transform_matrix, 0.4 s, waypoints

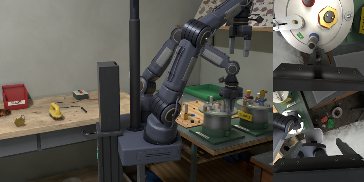R 412 -163 495, 0 0 -100, 0 -100 0, 110. L 477 -11 176, 0 0 -100, 100 5 0, 12. Base. Camera -293 -1360 655, 19 95 -25, 98 -20 -1
right matrix: 1.000 -0.001 -0.002 0.412 -0.001 -1.000 0.000 -0.163 -0.002 0.000 -1.000 0.495; gripper: 0.110
left matrix: -0.047 0.999 0.005 0.477 0.999 0.047 0.002 -0.011 0.002 0.005 -1.000 0.176; gripper: 0.012
base: 0.000 0.000 0.000

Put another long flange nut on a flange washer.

right matrix: 1.000 -0.001 -0.001 0.413 -0.001 -1.000 -0.001 -0.163 -0.001 0.001 -1.000 0.495
left matrix: 0.443 0.896 0.004 0.477 0.896 -0.443 0.001 -0.011 0.002 0.003 -1.000 0.174; gripper: 0.000
